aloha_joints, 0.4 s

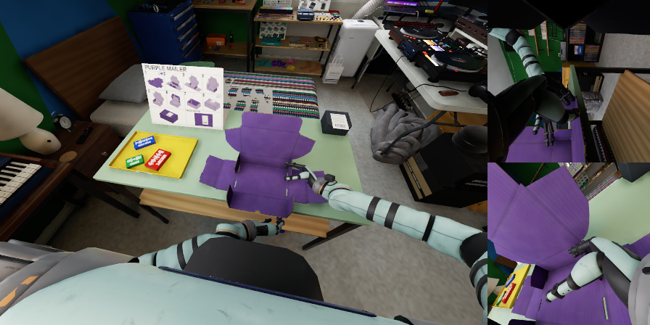R joints 38 53 -74 94 66 15 84, 454 -90 99, 3 99 -11, 95 -6 -31, 81, tips 13 -8 104, 17 86 105, 2 88 105. L joints 0 21 -57 109 13 -24 -36, 275 -60 18, 67 -28 -69, 7 95 -32, 16, tips 13 -26 104, 18 -54 105, 3 -56 105. Torso joints 321. Base. Head 10 52. Camera 87 14 641, 57 11 -82, 17 -98 -1
[-0.005, 0.363, -0.995, 1.899, 0.224, -0.420, -0.630, 0.20, 0.013, -0.026, 0.104, 0.018, -0.054, 0.105, 0.003, -0.056, 0.105, 0.671, 0.927, -1.300, 1.648, 1.156, 0.267, 1.462, 1.00, 0.013, -0.008, 0.104, 0.017, 0.086, 0.105, 0.002, 0.088, 0.105, 0.321, 0.000, 0.000, 0.000, 0.176, 0.906]

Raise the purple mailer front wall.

[0.045, 0.271, -1.011, 1.643, 0.137, -0.225, -0.683, 0.28, 0.013, -0.022, 0.105, 0.018, -0.057, 0.106, 0.003, -0.057, 0.106, 0.695, 0.923, -1.343, 1.629, 1.143, 0.287, 1.512, 1.00, 0.013, -0.009, 0.104, 0.017, 0.087, 0.105, -0.008, 0.095, 0.102, 0.321, 0.000, 0.000, 0.000, 0.176, 0.906]
